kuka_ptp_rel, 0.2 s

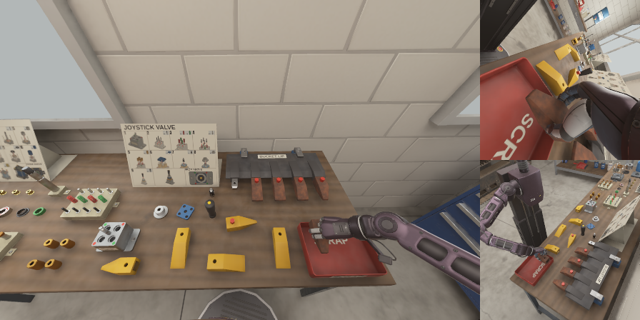R joints 53 69 -83 107 109 -42 -96, 399 -204 80, 32 9 -94, -26 97 0, 38, tips 14 15 104, 21 65 105, 6 66 105, -9 35 47, -18 35 43. Torso joints 788. Base. Camera 130 16 651, 68 17 -71, 25 -97 0

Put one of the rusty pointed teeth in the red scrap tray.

PTP_REL {A1 -0.75, A2 -2.56, A3 -0.23, A4 -3.82, A5 1.09, A6 -2.42, A7 -1.98}
GRIP(22.7)
